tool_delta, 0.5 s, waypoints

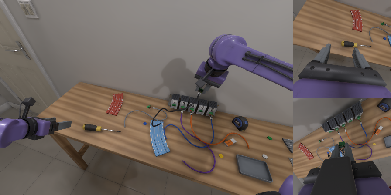R 238 339 433, 4 94 33, 84 15 -53, 19. L -378 453 341, 16 71 69, 97 0 -23, 70. Base. Camera 1416, 0 67 74, 100 0 0

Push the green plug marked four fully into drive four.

R484571686494521472481 L500500500 B500500500
